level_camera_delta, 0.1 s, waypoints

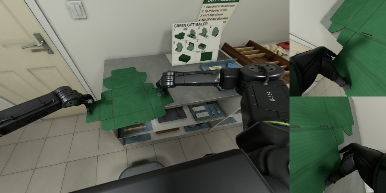R 122 517 452, 39 92 10, -55 15 82, 61, tips 13 -11 103, 13 90 103, 5 37 62, -8 34 56, -18 33 50. L -319 523 332, 1 99 -14, 12 -14 -98, 60, tips 13 11 103, 13 -88 104, 5 -37 62, -8 -34 56, -18 -32 51. Base. Head -12 52. Camera 534, 0 79 61, 100 0 0

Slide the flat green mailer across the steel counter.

R512500470495505505499t500500500i500498501m501500501r500500501l500500500 L506500493500505500501t500500500i501499500m501500501r500500501l501500500 B500499501
